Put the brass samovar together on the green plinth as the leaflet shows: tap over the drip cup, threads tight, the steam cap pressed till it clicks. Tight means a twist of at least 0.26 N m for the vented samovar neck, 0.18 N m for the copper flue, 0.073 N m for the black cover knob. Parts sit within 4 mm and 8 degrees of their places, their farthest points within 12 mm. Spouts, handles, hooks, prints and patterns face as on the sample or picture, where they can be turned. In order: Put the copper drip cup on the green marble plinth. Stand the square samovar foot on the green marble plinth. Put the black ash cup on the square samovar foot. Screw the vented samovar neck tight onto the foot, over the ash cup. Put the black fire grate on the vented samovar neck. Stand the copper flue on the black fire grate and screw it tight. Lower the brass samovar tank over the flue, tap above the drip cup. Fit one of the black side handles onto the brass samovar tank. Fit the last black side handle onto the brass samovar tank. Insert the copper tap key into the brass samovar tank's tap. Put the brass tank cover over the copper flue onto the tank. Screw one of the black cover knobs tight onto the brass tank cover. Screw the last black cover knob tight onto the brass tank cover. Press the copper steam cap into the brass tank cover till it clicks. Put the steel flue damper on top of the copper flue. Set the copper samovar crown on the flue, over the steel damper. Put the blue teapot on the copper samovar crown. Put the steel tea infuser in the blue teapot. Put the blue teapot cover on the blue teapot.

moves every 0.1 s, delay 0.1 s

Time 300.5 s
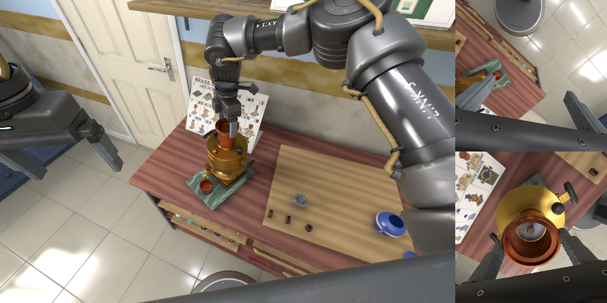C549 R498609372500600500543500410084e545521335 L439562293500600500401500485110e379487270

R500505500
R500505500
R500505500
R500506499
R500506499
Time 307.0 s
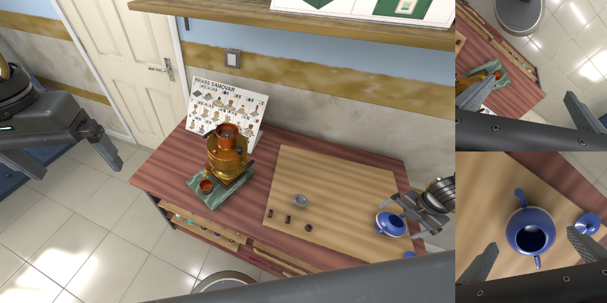C549 R652667311500600500545500411109e657556265 L439562293500600500401500485110e379487271

R500523500
R500518499
R500511500
hold
hold
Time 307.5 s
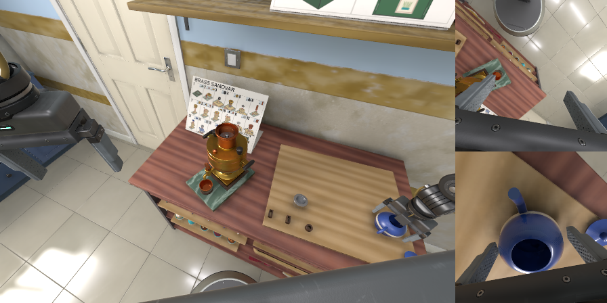C549 R652676311500600500545500411109e655557272 L439562293500600500401500485110e379487270

R500499500500500500478
hold
hold
hold
hold
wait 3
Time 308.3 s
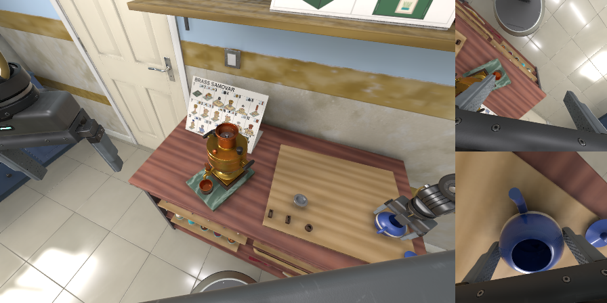C549 R652676311500600500545500411093e655558272 L439562293500600500401500485110e379487270

hold
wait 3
R496493501500502500500
R491485503500504500500
R478477509500508500500
R465471514500511500500
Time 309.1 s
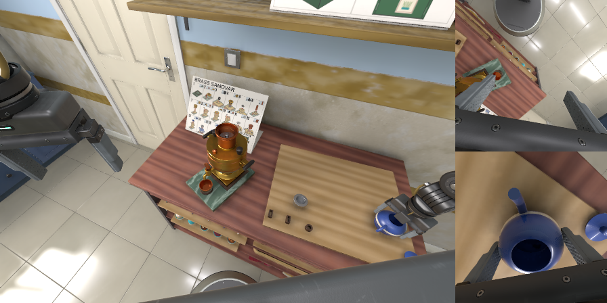C549 R650672312500600500542500409093e655557271 L439562293500600500401500485110e379487270

R453468519500513500500
R449467521500513500500
R448468522500513500500
R448468522500513500500e491498526
R448468521500513500500
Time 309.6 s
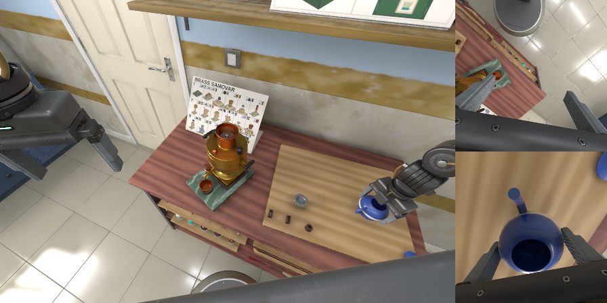C549 R628658321500600501522500402093e655555275 L439562293500600500401500485110e379487270

R448469520500512500500
R447468522500512500500
R447468522499512500500e479488544
R447469521499512501500e475484546 Le500500501
R447469521500512501500e471477545
